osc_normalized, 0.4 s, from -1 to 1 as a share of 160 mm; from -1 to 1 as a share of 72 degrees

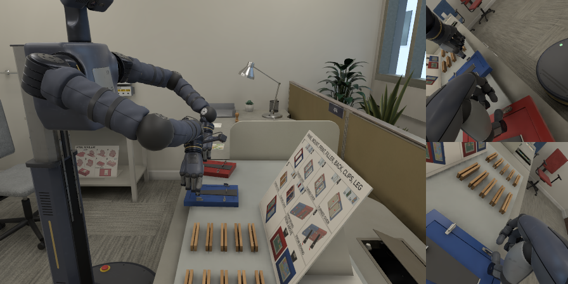R 441 -73 78, 0 0 -100, 12 -99 0, 6, tips 17 32 106, 18 62 108, 6 43 74, -10 41 66, -21 39 60. L 405 195 76, 0 0 -100, 12 99 0, 5, tips 18 -32 107, 18 -62 108, 7 -43 74, -10 -40 66, -22 -39 60. Base. Camera 600 -990 541, -11 95 -29, 99 11 -1

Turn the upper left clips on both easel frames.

[0.000, 0.000, 0.000, 0.000, 0.000, 0.000, 0.88, 0.000, 0.000, 0.000, 0.000, 0.000, 0.000, 0.000, 0.000, 0.000, 0.000, 0.000, 0.000, 0.000, 0.000, 0.000, 0.025, 0.009, 0.037, 0.000, 0.000, 0.083, 0.89, 0.000, 0.000, 0.000, 0.000, 0.000, 0.000, 0.000, 0.000, 0.000, 0.000, 0.000, 0.000, 0.000, 0.000, 0.000, 0.000, 0.000, 0.000]
